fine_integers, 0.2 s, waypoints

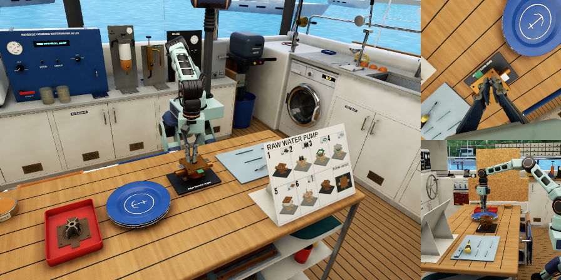R 575 -270 143, 1 1 -100, -41 -91 -1, 8. Base. Camera 1389 -648 745, -75 43 -50, 47 88 5
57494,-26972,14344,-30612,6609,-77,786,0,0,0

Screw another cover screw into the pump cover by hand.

57418,-27863,13144,-30776,6224,-30,13,-7,-2,1
